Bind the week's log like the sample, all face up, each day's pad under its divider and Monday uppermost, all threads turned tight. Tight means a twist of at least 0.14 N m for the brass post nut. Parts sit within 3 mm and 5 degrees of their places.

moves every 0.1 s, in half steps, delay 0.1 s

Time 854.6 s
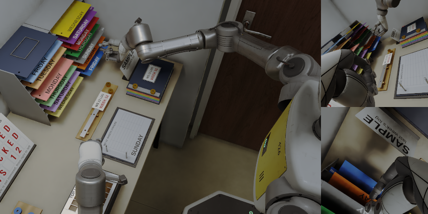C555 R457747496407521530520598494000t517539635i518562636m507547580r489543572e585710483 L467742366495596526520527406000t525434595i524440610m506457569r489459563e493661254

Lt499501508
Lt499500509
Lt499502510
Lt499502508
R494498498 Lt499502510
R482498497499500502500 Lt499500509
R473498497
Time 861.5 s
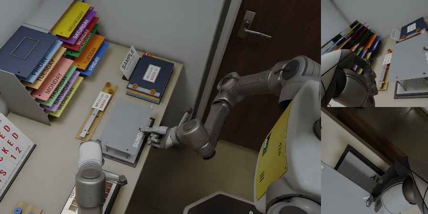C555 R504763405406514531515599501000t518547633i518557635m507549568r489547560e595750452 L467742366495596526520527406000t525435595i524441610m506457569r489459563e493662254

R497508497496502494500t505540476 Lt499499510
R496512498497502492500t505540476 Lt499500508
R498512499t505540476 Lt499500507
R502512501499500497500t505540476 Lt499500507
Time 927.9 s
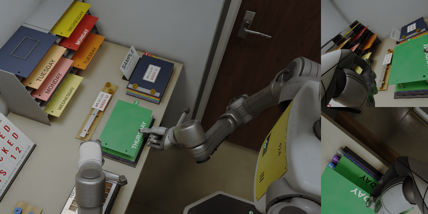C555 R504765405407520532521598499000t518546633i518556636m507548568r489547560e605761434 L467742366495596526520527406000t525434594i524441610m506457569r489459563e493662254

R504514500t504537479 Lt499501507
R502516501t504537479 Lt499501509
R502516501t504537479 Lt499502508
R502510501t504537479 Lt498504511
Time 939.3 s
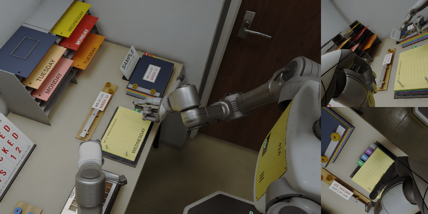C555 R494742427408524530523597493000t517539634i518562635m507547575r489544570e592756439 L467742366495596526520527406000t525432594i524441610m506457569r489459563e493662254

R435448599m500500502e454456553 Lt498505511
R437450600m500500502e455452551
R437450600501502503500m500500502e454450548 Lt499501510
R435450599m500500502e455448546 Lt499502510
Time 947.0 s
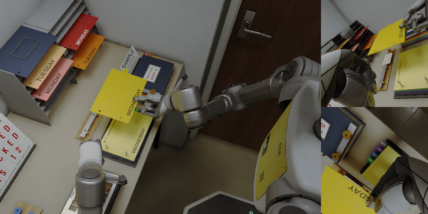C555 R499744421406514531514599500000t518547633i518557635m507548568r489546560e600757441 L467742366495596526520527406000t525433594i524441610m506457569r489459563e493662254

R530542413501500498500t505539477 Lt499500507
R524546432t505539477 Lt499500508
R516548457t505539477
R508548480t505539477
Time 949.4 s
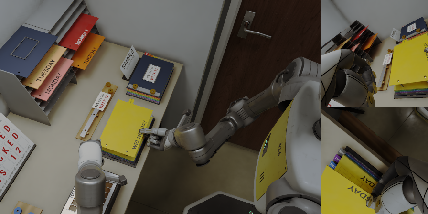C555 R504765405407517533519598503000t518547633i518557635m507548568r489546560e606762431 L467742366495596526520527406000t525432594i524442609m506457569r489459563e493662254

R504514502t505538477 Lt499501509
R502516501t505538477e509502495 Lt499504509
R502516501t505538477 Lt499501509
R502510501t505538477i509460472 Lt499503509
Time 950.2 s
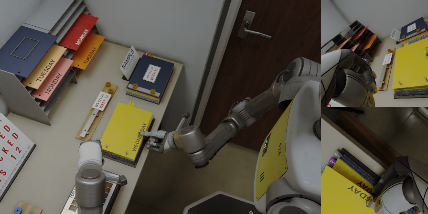C555 R504769405407517533519598503000t518547633i518557635m507548568r489546560e608762431 L467742366495596526520527406000t525432594i524442609m506457569r489459563e493662254

R502496501492500494500t501511496i502488495 Lt499501509
R502496501485500489500t500499500i500501500 Lt499502510
R507498499482500486500 Lt499502508
R517496496485500485500 Lt498504511
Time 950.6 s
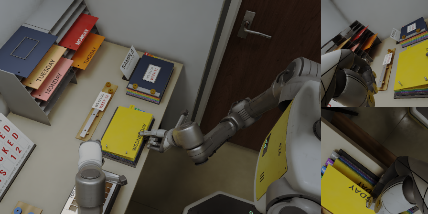C555 R504769405409526531526596494000t518544634i518559635m507548568r489546560e607763430 L467742366495596526520527406000t525433594i524441610m506457569r489459563e493662254

R529494493491500490500t500500499i500500499 Lt499501507
R537486489496500494500t500499499i500501499 Lt499500509
R531454493501500503500i500501499
R513420499502500510500t499497500i499502500m500499503r500499503e476498495
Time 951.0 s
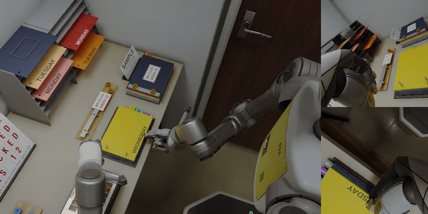C555 R510767403410532529531595490000t518544633i518560634m507548568r489546560e609763429 L467742366495596526520527406000t525433594i524441610m506457569r489459563e493662254

R479412513504500512500t499496501i499501501m500500505r500498506e449492498
R446422525502500510500i499501501m500497506r500497507e429484505
R419436538i500501501m499499507r500498507e415474512
R406446545502500505500t500499501m499500505r500499505e413466518
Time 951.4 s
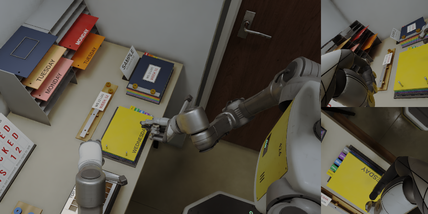C555 R500749407408525529524597492000t517540634i517562635m507546574r489543567e595760430 L467742366495596526520527406000t525432594i524441610m506457569r489459563e492662254

R400450549m500501505e414462521
R400452549r500500502e415458521
R400452549501500503500e420452521
R399452551m500500502e423450520
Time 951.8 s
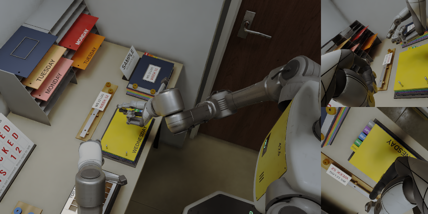C555 R481740417408524530523597493000t517539634i517562636m507547579r489543571e582754434 L467742366495596526520527406000t525432594i524441610m506457569r489459563e493662254

R399452551500500504500e426446517
R400452549e429444516
R401456550e431440515
R404460549501500503500e436440513 Lt499503510
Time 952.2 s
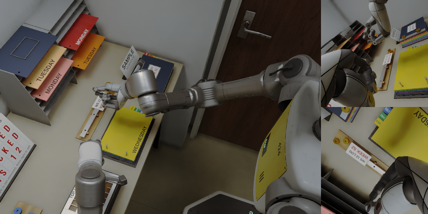C555 R457730428407522530521598493000t517539634i517562636m507547580r489543571e562740438 L467742366495596526520527406000t525432595i524441610m506457569r489459563e493661254

R407470546e442442509 Lt499501506
R412476546501500503500e448444506 Lt499502506
R417486544e454448502 Lt499503508
R424492542e458450498 Lt498505510
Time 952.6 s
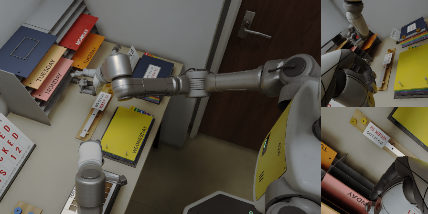C555 R439725437407521531520598494000t517539634i517562636m507547581r489543571e553731439 L467742366495596526520527406000t525432594i524442609m506457569r489459563e493661254

R438496535 Lt499501510
R457498526 Lt499501507
R481500514
R497500507 Lt499502510
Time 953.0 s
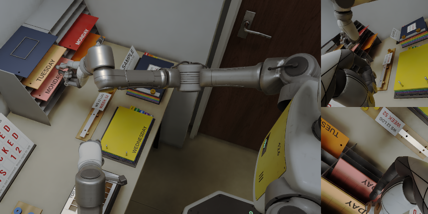C555 R427724443407521531520598494000t517539634i517562636m507547581r489543571e546722439 L467742366495596526520527406000t525432594i524442609m506457569r489459563e493661254

Lt499501507
Lt499502510
R500500500 Lt499501507
R492502503 Lt499502510
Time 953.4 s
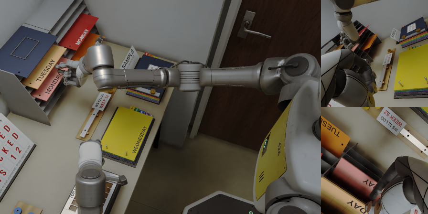C555 R427724443407521530520598494000t517539634i517562636m507547581r489543571e546721439 L467742366495596526520527406000t525432594i524442609m506457569r489459563e493661254

R482502506 Lt499501507
R480502507499500502500 Lt499502508
R482500508 Lt499501509
R484498508 Lt499502508
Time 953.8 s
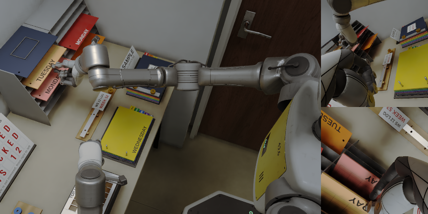C555 R423725444407520530519598494000t517539634i517562636m507547581r489543571e544719438 L467742366495596526520527406000t525433594i524441610m506457569r489459563e493661254

R486496507 Lt498504511
R489498506 Lt499501507
R491500505 Lt499500510
R495498502
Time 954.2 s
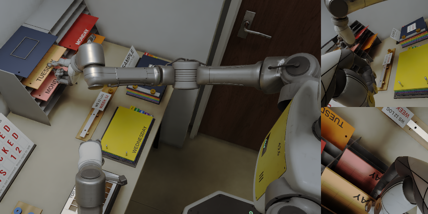C555 R419725446407520531519598494000t517539634i517562636m507547581r489543571e541716437 L467742366495596526520527406000t525433594i524441610m506457569r489459563e493661254

hold
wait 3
Rt500502500i500498500
Rt501505500i500495500
Rt501505500
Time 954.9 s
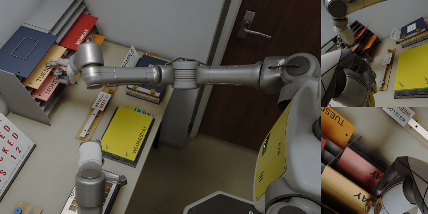C555 R419725446407520530519598494000t517539634i517562636m507547581r489543571e541715437 L467742366495596526520527406000t525432595i524441610m506457569r489459563e493661253

Rt500501500i501494500 Lt499502508
Rt501512495i502488495m500500499r500501499 Lt499502509
Rt503529487i505473486m500500497r500500497 Lt499503510
Rt506543475i509461474m500500496 Lt499504509
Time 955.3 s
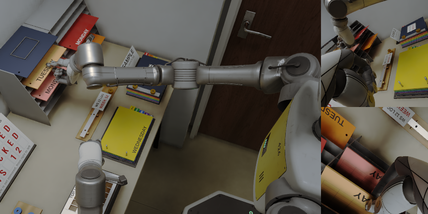C555 R419725446407520530519598494000t517541635i518558636m507547580r489543571e541715437 L467742366495596526520527406000t525432594i524441610m506457569r489459563e493661253

Rt506543474i509461473r500500497 Lt499502507
Rt506543475m500500497r500500497 Lt499501506
Rt506542475i509460473m500500497r500500497 Lt498504510
Rt506541476m500500497r500500497
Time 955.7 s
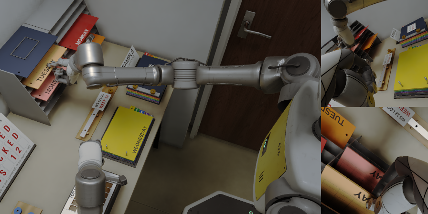C555 R419725446407520530519598494000t518544634i518557635m507547576r489543567e541715437 L467742366495596526520527406000t525432594i524442610m506457569r489459563e493661254

Rt506541476m500500497r500501497 Lt499501507
Rt505541476m500500497r500501497 Lt498504510
Rt505541476m500500497r500501497 Lt499501510
Rt505541476m500500497 Lt499501508
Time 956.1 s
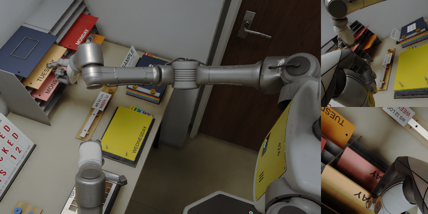C555 R419725446407520530519598494000t518544634i518557635m507547572r489544563e541715437 L467742366495596526520527406000t525433594i524442609m506457569r489459563e493661254

Rt505541476m500500497r500501498 Lt499500509
Rt505541476m500501497 Lt499504509
R514498497t505541476r500502499 Lt499501509
R529498493500500504500t505541476m500501499 Lt499502508
R551496486504500510500t505541476 Lt498504510
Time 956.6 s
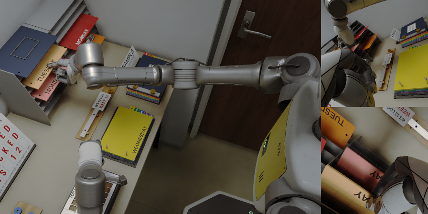C555 R419725446407520530519598494000t518544634i518557635m507548568r489546561e541716437 L467742366495596526520527406000t525432594i524442610m506457569r489459563e493661254

R573494480506500518500t505541476e557568515 Lt499502508
R591492475507500520500t505541476e568576513 Lt499500509
R602490468505500519500t505541476e573574513
R607490466505500515500t505541476e570564509 Lt499501507
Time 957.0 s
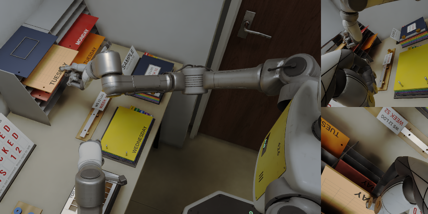C555 R433724441405510531509600497000t518544634i518557635m507548568r489547560e553729440 L467742366495596526520527406000t525433594i524441610m506457569r489459563e493661253

R607494466t505541476e563552504 Lt499501509
R603502465t505541476e556546500 Lt499502508
R598512461t505541476e556544495 Lt499502510
R593526458502500501500t505541476e557546489
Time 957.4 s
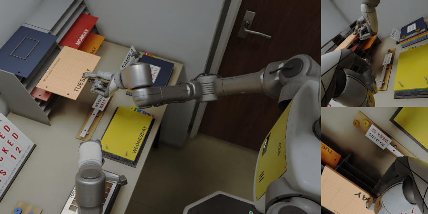C555 R458724433405503531503600499000t518544634i518557635m507548568r489547560e570744442 L467742366495596526520527406000t525433594i524441610m506457569r489459563e493661254

R588538454t505541476e561546482
R585548451503500499500t505541476e565546479
R586550449t505541476e566542477
R584552448504502500500t505541476e570540477
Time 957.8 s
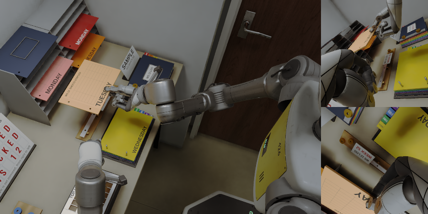C555 R474731424405503530504600500000t518544634i518557635m507548568r489547560e580751439 L467742366495596526520527406000t525432594i524441610m506457569r489459563e493661254

R584554448t505541476e573536476
R584554448t505541476e575534477
R584554448503500499500t505541476e576532477
R573554454t505541476e571524480
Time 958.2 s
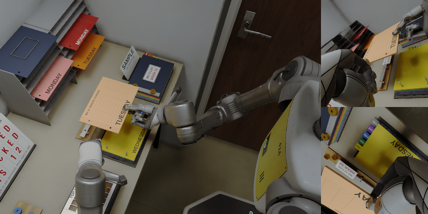C555 R491742413405503531504600502000t518544634i518557635m507548568r489547560e596759434 L467742366495596526520527406000t525432594i524441610m506457569r489459563e493662254

R556554465502498501500t505541476e563518485
R537554479t505541476
R522550489502500501500t505541476
R510544496t505541476
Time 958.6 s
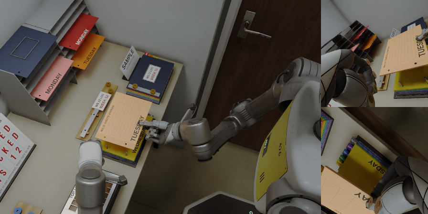C555 R504755405405503531504600504000t518544634i518557635m507548568r489547560e611763430 L467742366495596526520527406000t525432594i524441610m506457569r489459563e493662254

R504538500t505541476 Lt499504509
R502526501t505541476 Lt499501507
Rt505541476
Rt505541476 Lt499501509
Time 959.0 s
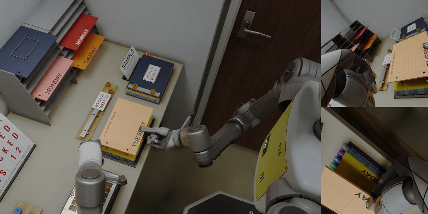C555 R504762405405503531504600504000t518544634i518557635m507548568r489547560e614763431 L467742366495596526520527406000t525432594i524442610m506457569r489459563e493662254

Rt505541476 Lt499502508
Rt505541476 Lt498505510
Rt505541476 Lt499501508
Rt505541476 Lt499502508
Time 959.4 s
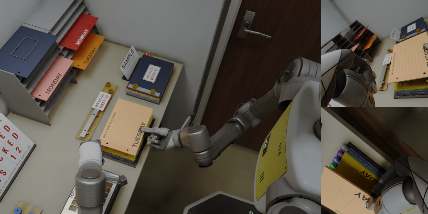C555 R504762405405503531504600504000t518544634i518557635m507548568r489547560e614763431 L467742366495596526520527406000t525432594i524442610m506457569r489459563e493662254

R500498500t505541476 Lt499501509
Rt505541476 Lt499502507
Rt505541476 Lt499501509
Rt505541476 Lt499502507
Rt505541476 Lt499501510
Rt505541476 Lt499502508
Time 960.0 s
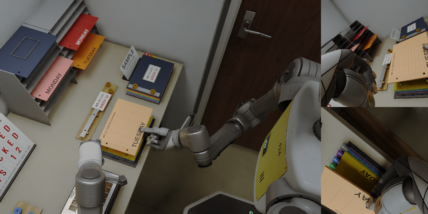C555 R504762405405503531504600504000t518544634i518557635m507548568r489547560e614763431 L467742366495596526520527406000t525433594i524441610m506457569r489459563e493662254

R502504501503502499500t505541476 Lt498504511
R500510500505502498500t505541476 Lt499501507
R500512500504502500500t505541476 Lt499500510
R502512501t505541476
R502512501t505541476
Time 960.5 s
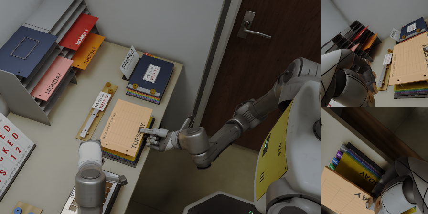C555 R503764405405503532506600506000t518544634i518557635m507548568r489547560e613764430 L467742366495596526520527406000t525433594i524441610m506457569r489459563e493662254

R502512501t505541476
R502516501t505541476
R502516501t505541476
R504510502t505541476
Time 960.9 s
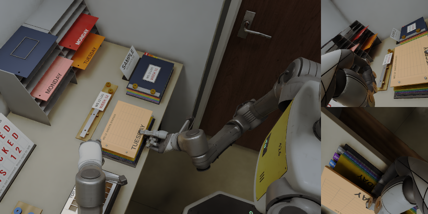C555 R503768405405503532505600507000t518544634i518557635m507548568r489547560e614764430 L467742366495596526520527406000t525432595i524441610m506457569r489459563e493662254

Rt505541476
Rt505541476 Lt499502509
Rt505541476
Rt505541476 Lt499502508
Rt505541476 Lt499502509
R502500501499500497500t503529487i506472485 Lt499503510
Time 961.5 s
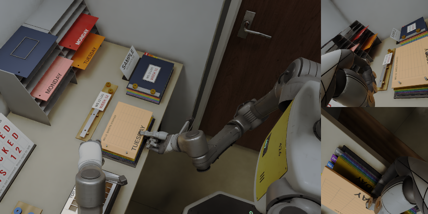C555 R504769405405503532505600507000t517544634i518557635m507548568r489547560e615764430 L467742366495596526520527406000t525432595i524441610m506457569r489459563e492662254

R501500503493500491500t500507498i501493498 Lt499504509
R501498503489500485500t500500499i500501500 Lt499502507
R502496501487500479500t500500499 Lt499503507
R502496501485500479500i500502500 Lt499502507
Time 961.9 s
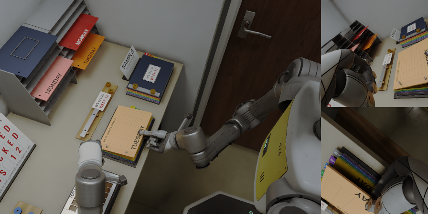C555 R504769405406512532514599501000t517540634i518557635m507548568r489547560e613764430 L467742366495596526520527406000t525432594i524442610m506457569r489459563e492662254

R503494499485500479500t500501499 Lt499501509
R507494499487500479500t500500499i499504500 Lt499502510
R522496494492500484500e494504482 Lt499501508
R534490490495500491500i500502499 Lt499501509
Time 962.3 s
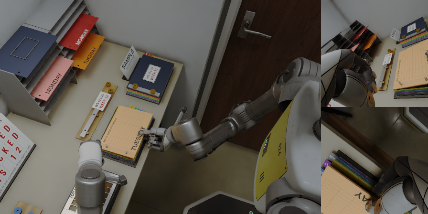C555 R504769405409530529529595491000t517540633i517560635m507548568r489547560e608764428 L467742366495596526520527406000t525432594i524442610m506457569r489459563e493662254

R534464490500500500500 Lt499504509
R524438499501502507500 Lt499501509
R503424519502502510500t500499501i500500501m500498503r500498504 Lt499502508
R482428543502500510500m500497505r500499506e469488522 Lt498504510
